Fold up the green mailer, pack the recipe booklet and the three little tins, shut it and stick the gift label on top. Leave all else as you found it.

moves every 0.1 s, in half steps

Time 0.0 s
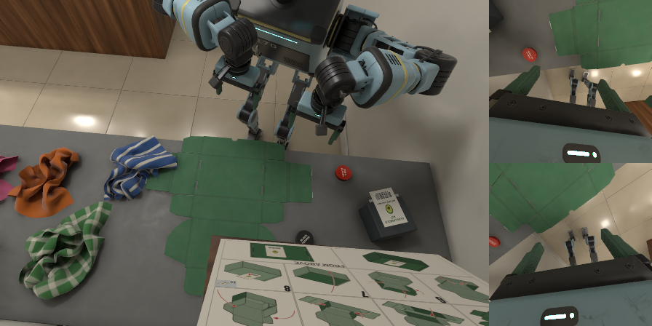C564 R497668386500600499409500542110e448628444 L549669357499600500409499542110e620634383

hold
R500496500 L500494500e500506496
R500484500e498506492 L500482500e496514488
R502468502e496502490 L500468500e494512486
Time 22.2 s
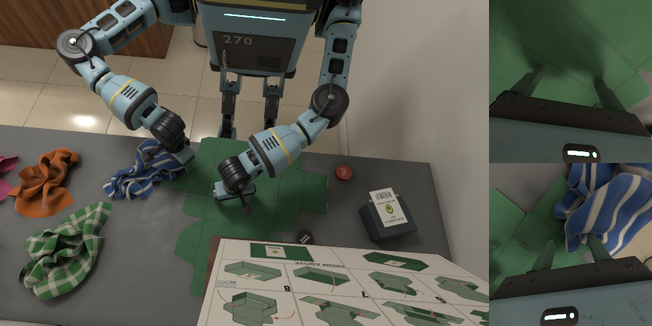C564 R452712353500600500423500564060e392641397 L496724325499600500403499475100e559652368

R500422498e493458505
R500448498
hold
hold
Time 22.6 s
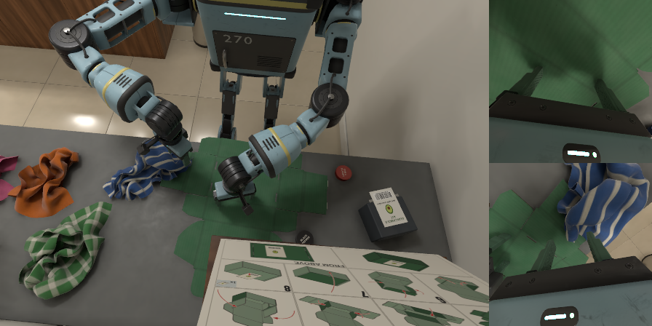C564 R452703353500600500423500564060e391635398 L496724325499600500403499475100e558652368

hold
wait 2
R500506502507510491500 L506488499
R501510506513522482500 L502468502500502500460
R499512508515528479500 L488470514495522505460
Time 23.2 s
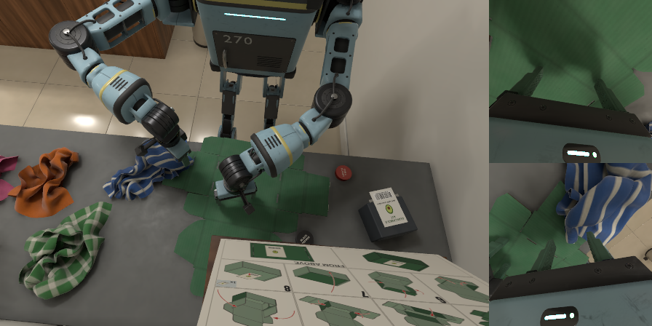C564 R452704353507600505428501570060e390637399 L497721324499600500403499476092e560650367

R497512509515526479497 L477480530487542510460e533484492
R500512510514526477500 L472490539486552514460e537488492
R501510508514526477500 L470490539487554516460
R501512508517526479500 L468490540487556516460
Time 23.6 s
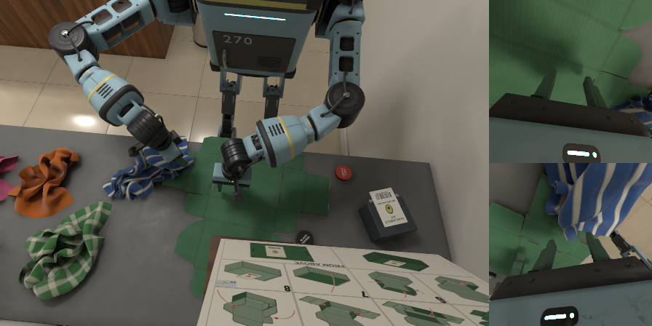C564 R452707355524596513444503582057e386641403 L491717332488599492401489511045e568648366

R499510506517526479500 L466488540487556516465
R499512508515528479500 L468490542487554516500
R499512508513526482500 L469490544487554516500
R501506504508516488500 L468488542485554517500e518500501
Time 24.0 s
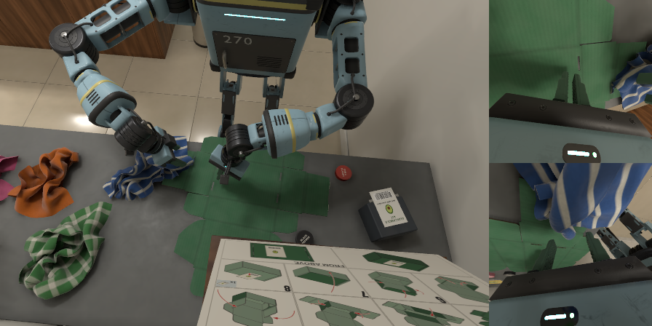C564 R452709357541590517461501592057e383645407 L484715341472595490416481551010e573649366

L466488542485554517500e514500500
L468488542487554516500e510504500
R500502500 L469494544487554516500e508510501
L464494542487554516500
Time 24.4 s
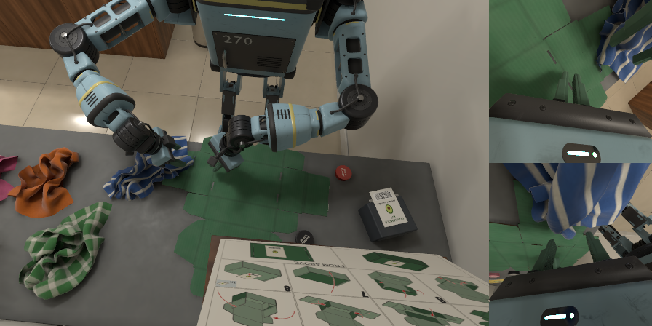C564 R452709357543589517463500593057e383645408 L477712350457590493446480582010e576650366

L464502540486554514500
L460508539487556516500
L461514535487554516500
L463520531488542514500
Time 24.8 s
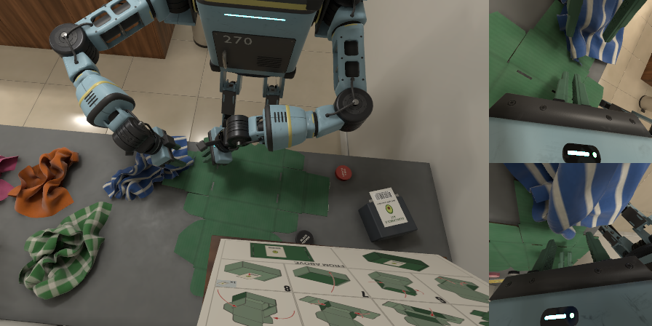C564 R452709357543589517463500593057e383645408 L469714358446584504485486598010e574655367

R502504502 L465526524491530510500
R509528505 L474532516495518505500
R517552507e511518492 L485532507
R520556509e512520490 L492536501
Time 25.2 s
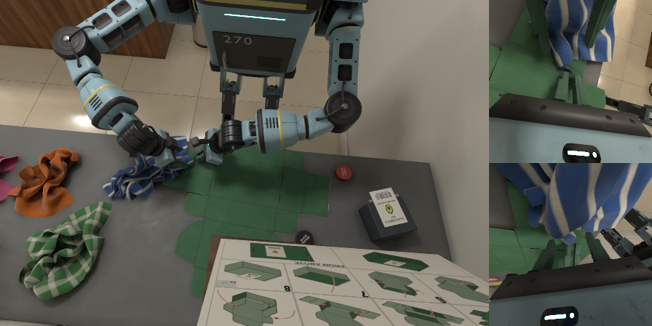C564 R453715358543589517463500593057e384648407 L463720362443582508501490600010e570660369

R517544505500500498500e511518492 L496534499
R509534505 L500526500
R502522502500500500460
R500512500500500500460 L502524502
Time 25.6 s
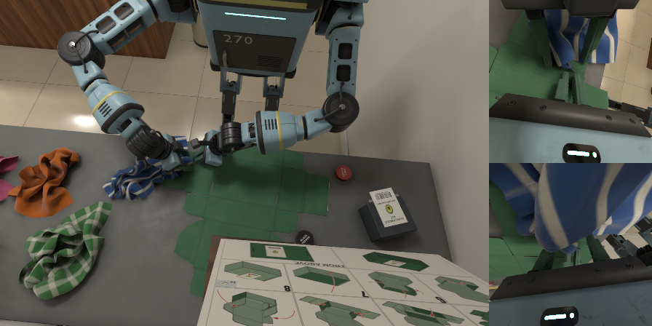C564 R456721359544588517463501593058e385650406 L462721362442581507501491600009e569661369

R500512500502500500460
hold
R498512500500500502460
R496512503500498502490
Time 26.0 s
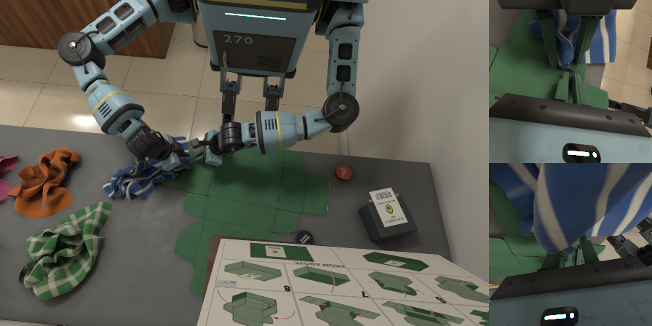C564 R456721358544588517464501593028e385650406 L462722362442581508501491600009e569662369

R496512503502498502490
R497512505502500502490
R496512503500500502490
R495512505500498502490
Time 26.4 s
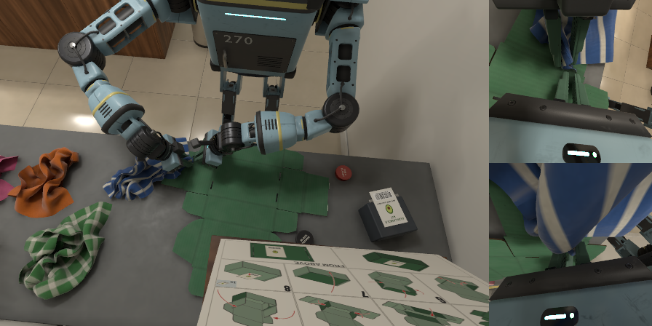C564 R457721358544588516464501593017e386650406 L462722362442581508501491600009e569662369

R495512507502498502491
R495512507502498502493
R495510505502498502495
hold
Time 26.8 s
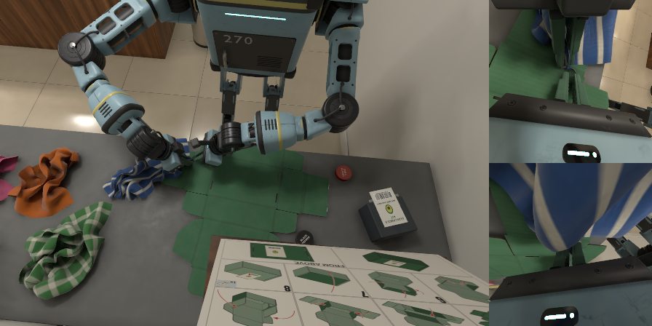C564 R457721358544588516463501593007e386650406 L462722362442581508501491600009e569662369

hold
R493502505
R491492506
R488482504
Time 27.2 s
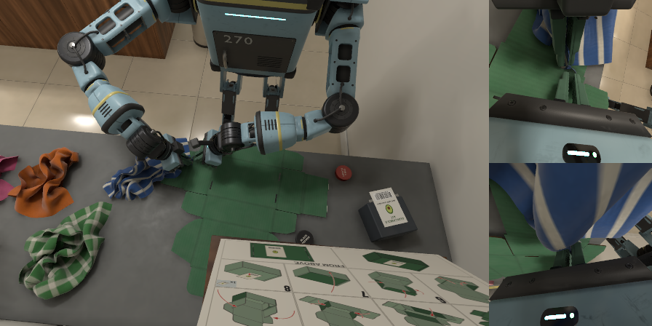C564 R456721358544588517463501593006e385650406 L462722362441581508501491600008e569662369

R485472505
R484460503
R482458503
R486472500
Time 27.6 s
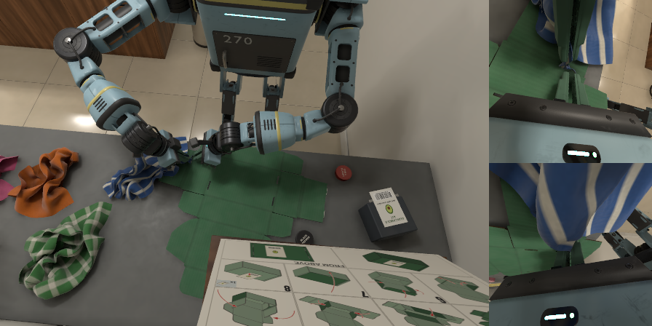C564 R454716359543588517463500593005e383648408 L461721363441580509502491600008e568662369

hold
hold
hold
hold
R492486499 L517528493
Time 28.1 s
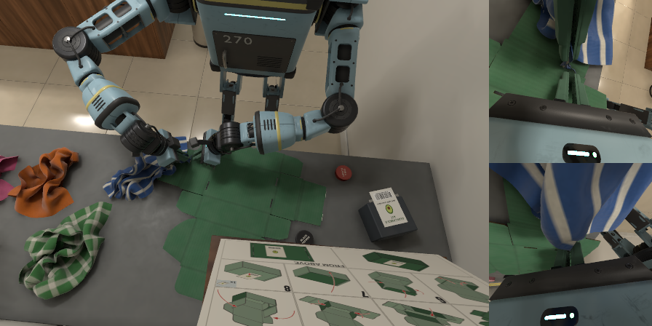C564 R454715359544588517463500593005e383648408 L460721363440580509502491600008e568662369

R492482501 L519532493
R492478501 L521534492
R492474501 L523538492
R492474501 L523540492
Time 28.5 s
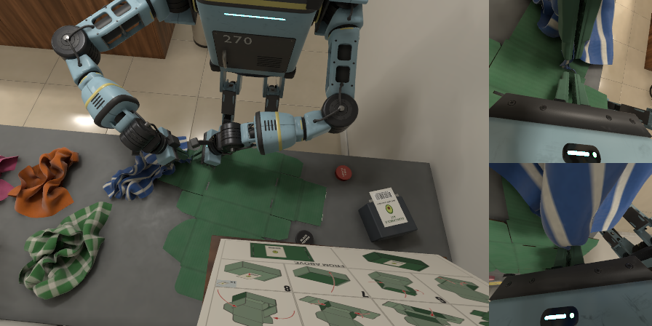C564 R454713360544588517463500593004e383647408 L461721363439579509502491600008e569662370

R492472501
R494472501
hold
hold
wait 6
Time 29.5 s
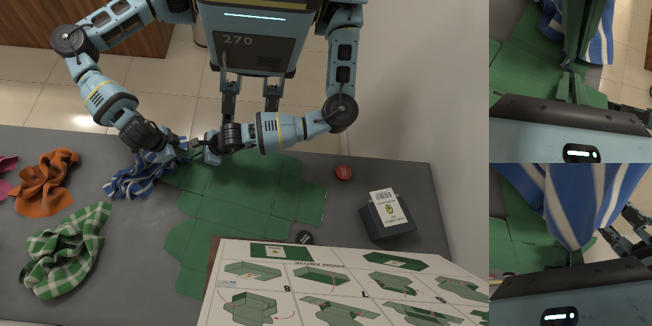C564 R454712361544588517463500593004e382646409 L461722362439579509502491600008e569663370

hold
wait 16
R488502500 L521538494
R484522503 L521536494
R476530502 L519534493
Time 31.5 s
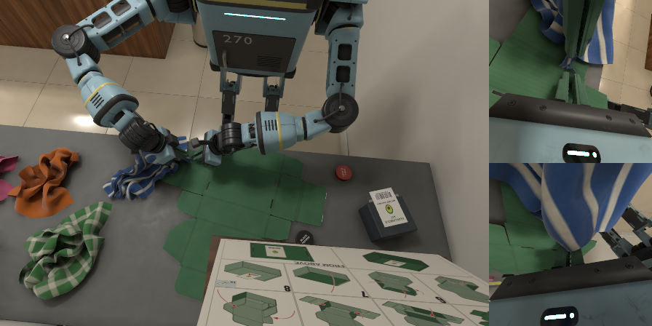C564 R453715361544588517463501593004e382648409 L461722363439579508502491600009e569663370

R470534503 L517530493
R470532503
R468528503
R464520504
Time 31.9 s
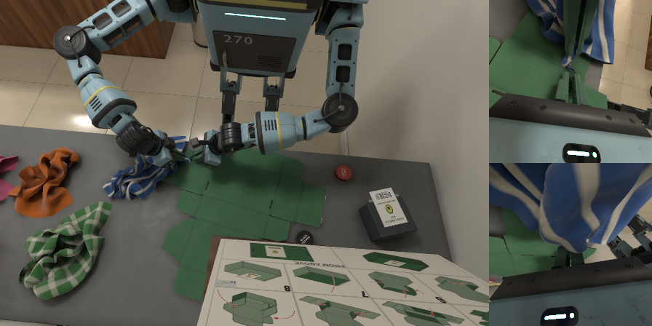C564 R450720361546587517463502593005e381650411 L461722363439579508502491600009e569663370

R458516505e490492512
R457514507
R455510508503500508500
R453510510
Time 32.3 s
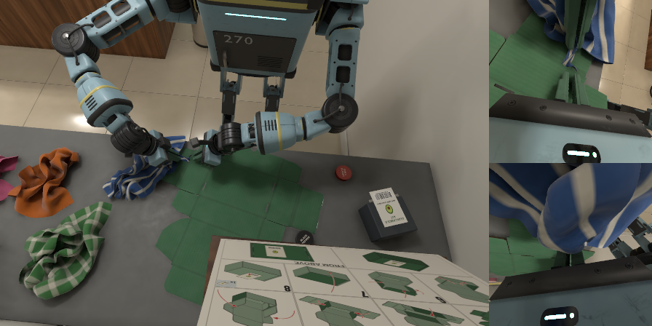C564 R446720362547587516464503593005e380649413 L461722363439579508502491600009e569663370

R453510510
R463508508
hold
hold
hold
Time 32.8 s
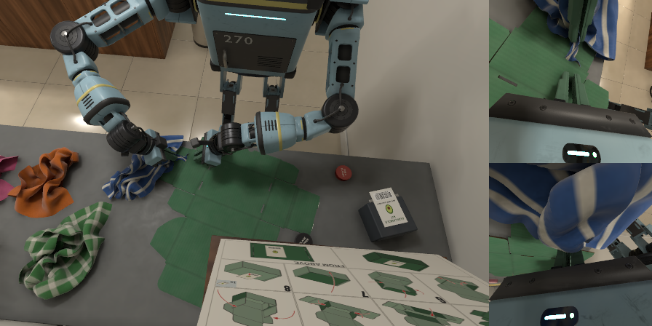C564 R443720362547587516464502593005e378649415 L461722363439579509502491600009e569663370

hold
hold
hold
hold
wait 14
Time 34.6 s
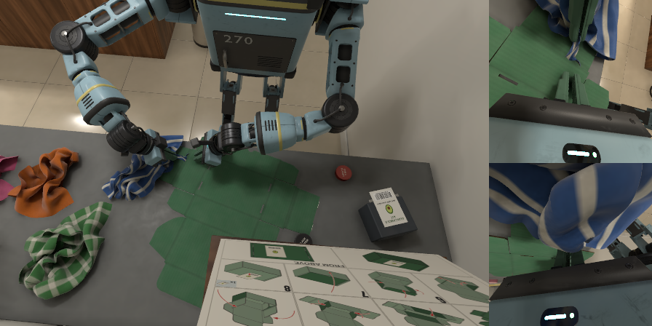C564 R443720362547587516464502593005e378649415 L461722363440579509502491600009e569663370

hold
hold
hold
hold
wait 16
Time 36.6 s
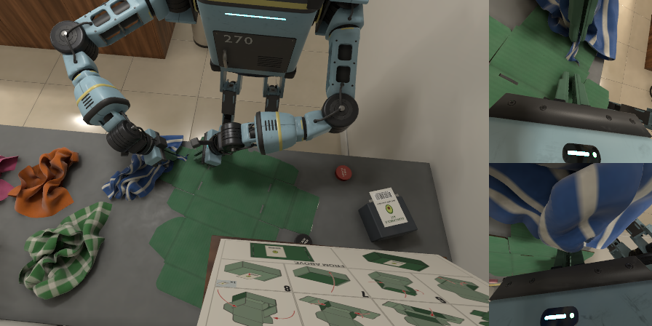C564 R443720362547587516464502593005e378649415 L461722363440579508502491600009e569663370

hold
hold
hold
hold
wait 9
